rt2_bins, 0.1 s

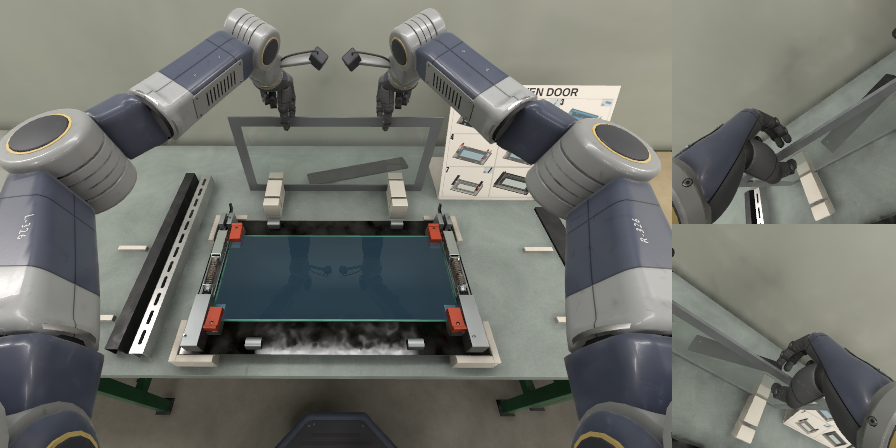R 736 -113 1062, -1 -1 -100, 100 0 -1, 26, tips 15 26 124, 24 67 125, 7 68 125, -10 40 66, -22 39 60. L 737 113 1064, 0 -1 -100, -100 0 0, 26, tips 15 -26 125, 23 -67 125, 6 -68 126, -10 -40 66, -21 -40 59. Base. Head 0 51. Camera 112 1 1457, 62 0 -78, 0 -100 0

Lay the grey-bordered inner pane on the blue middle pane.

0 128 128 128 128 128 128 184 128 128 128 128 128 128 128 128 128 128 128 128 128 128 128 128 128 128 128 128 128 186 128 128 128 128 128 128 128 128 128 128 128 128 128 128 128 128 128 128 128 128
